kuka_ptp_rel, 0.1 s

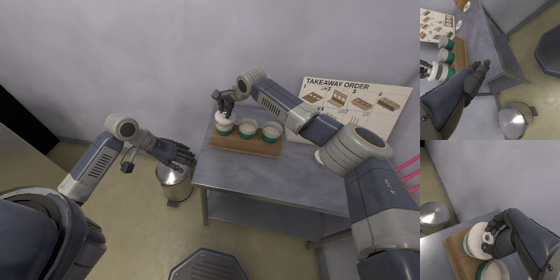R joints 1 81 -77 48 68 -57 12, 659 73 174, 0 0 -100, 81 58 0, 24, tips 15 25 125, 22 64 126, 4 65 125, -13 57 122, -27 59 109. L joints 76 47 -77 109 67 -90 -56, 405 252 101, 11 22 -97, -25 95 18, 29, tips 56 -104 74, 27 -143 97, 5 -153 101, -18 -145 97, -40 -123 85. Torso joints 591. Base. Camera 109 18 648, 63 14 -77, 21 -98 0

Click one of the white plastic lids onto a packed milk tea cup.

R: PTP_REL {A1 -0.15, A2 -0.69, A3 -0.09, A4 -0.36, A5 -0.37, A6 0.66, A7 -0.13}
R: GRIP(9.1)
